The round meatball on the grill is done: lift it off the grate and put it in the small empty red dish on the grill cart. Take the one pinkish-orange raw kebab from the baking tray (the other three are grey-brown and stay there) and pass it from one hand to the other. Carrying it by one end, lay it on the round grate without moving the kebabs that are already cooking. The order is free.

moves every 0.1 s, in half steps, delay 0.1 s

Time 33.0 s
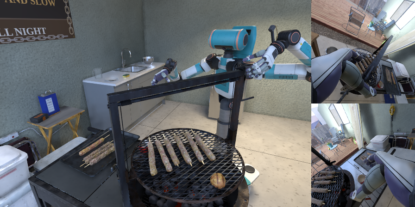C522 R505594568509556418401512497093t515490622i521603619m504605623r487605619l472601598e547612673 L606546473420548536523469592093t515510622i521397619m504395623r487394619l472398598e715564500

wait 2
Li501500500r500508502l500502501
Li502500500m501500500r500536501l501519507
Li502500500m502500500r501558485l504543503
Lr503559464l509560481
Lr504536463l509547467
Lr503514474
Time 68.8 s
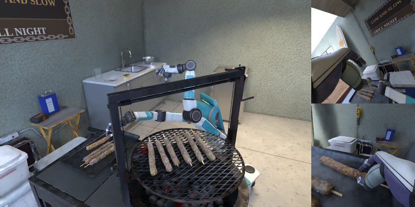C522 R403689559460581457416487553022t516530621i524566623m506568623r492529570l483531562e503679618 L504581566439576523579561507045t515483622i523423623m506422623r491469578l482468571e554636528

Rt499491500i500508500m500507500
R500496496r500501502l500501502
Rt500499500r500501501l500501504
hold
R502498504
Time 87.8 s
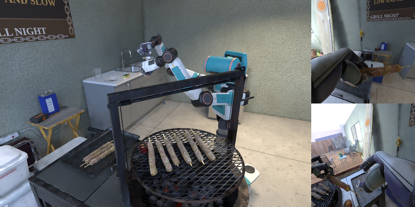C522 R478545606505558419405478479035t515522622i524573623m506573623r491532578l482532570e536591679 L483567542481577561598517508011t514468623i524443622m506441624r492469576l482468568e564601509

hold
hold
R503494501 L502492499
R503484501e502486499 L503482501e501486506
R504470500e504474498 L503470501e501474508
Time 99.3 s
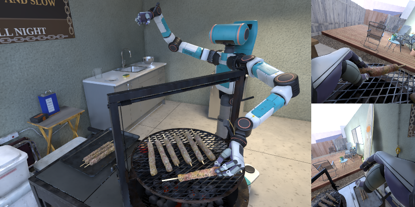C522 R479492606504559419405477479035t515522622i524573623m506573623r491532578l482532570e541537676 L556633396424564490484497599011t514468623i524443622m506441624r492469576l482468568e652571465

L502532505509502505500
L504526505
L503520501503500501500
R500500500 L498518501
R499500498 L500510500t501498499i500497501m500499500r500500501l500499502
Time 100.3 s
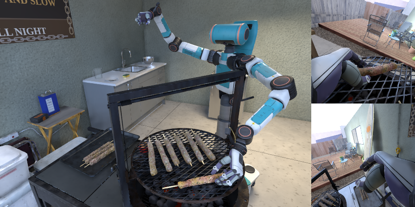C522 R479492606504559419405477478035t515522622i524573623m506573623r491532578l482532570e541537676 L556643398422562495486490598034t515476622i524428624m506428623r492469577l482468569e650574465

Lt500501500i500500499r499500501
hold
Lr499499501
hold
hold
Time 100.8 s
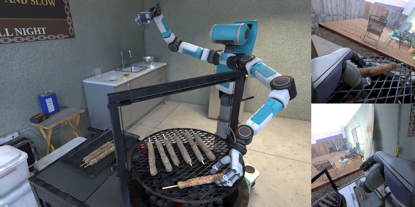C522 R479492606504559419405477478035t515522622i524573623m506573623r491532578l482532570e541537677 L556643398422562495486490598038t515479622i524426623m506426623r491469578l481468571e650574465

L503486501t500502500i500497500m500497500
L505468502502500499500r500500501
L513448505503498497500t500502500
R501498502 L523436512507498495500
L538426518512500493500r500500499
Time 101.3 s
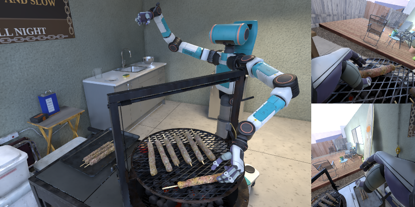C522 R479492606504559419405477478035t515522622i524573623m506573623r491532578l482532570e541537677 L558635399423564496484488598043t515481622i524423623m506423623r491468579l481468571e656569465

L549422522515500489500
L558420527518500486500
L559424531520500485500
L559432531520500487500e555484515
L554440529519502488500e545490513
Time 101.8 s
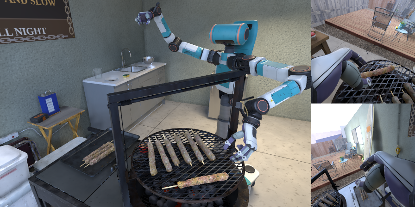C522 R479492607504559419405477478035t515522622i524573623m506573623r491532578l482532570e541537676 L571616405430571504482477596044t515482622i524423623m506423623r491468579l481468571e670561468

L545450524515502489500e533494512
L536464517511500491500
L521482508
L505492502
hold
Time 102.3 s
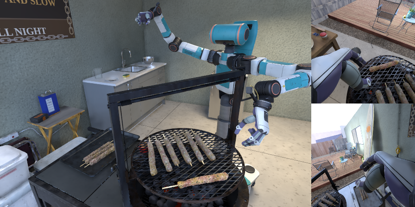C522 R479492607504559419405477478035t515522622i524573623m506573623r491532578l482532570e541537676 L582605411437576513479467592044t515482622i524423623m506423623r491468579l481468571e678559471

L500500500
hold
hold
hold
hold
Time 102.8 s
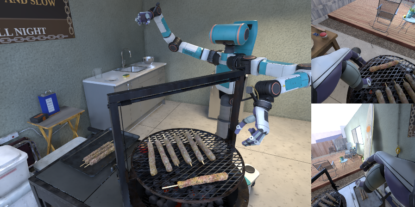C522 R479492607504559419405477479035t515522622i524573623m506573623r491532578l482532570e541537676 L582605411437576513479467592044t515482622i524423623m506423623r491468579l481468571e678559471

L502500499
hold
hold
hold
hold
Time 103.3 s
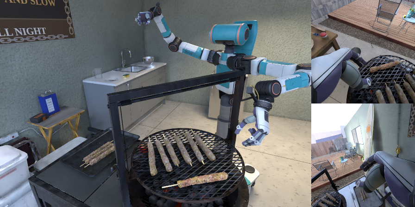C522 R479492607504559419405477478035t515522622i524573623m506573623r491532578l482532570e541537676 L582605411437576513479467592044t515482622i524423623m506423623r491468579l481468571e678559471

hold
hold
hold
hold
hold
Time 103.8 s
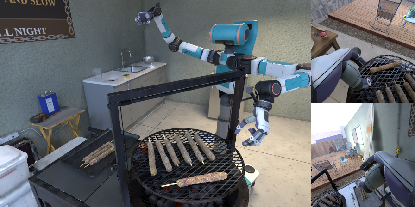C522 R479492607504559419405477479035t515522622i524573623m506573623r491532578l482532570e541537676 L582605411437576513479467592044t515482622i524423623m506423623r491468579l481468571e678559471

hold
hold
hold
hold
hold
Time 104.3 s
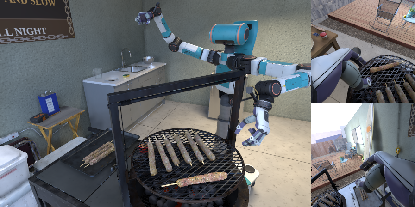C522 R479492607504559419405477479035t515522622i524573623m506573623r491532578l482532570e541537676 L582605411437576513479467592044t515482622i524423623m506423623r491468579l481468571e678559471

hold
hold
hold
hold
hold
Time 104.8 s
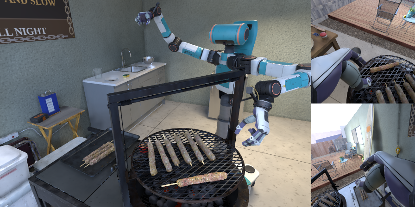C522 R479492607504559419405477479035t515522622i524573623m506573623r491532578l482532570e541537676 L582605411437576513479467592044t515482622i524423623m506423623r491468579l481468571e678559471

hold
hold
hold
hold
hold
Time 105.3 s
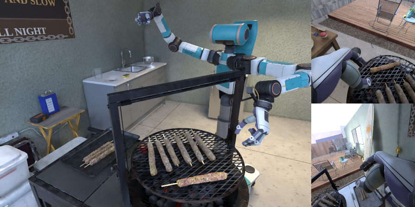C522 R479492607504559419405477479035t515522622i524573623m506573623r491532578l482532570e541537676 L582605411437576513479467592044t515482622i524423623m506423623r491468579l481468571e678559471

done
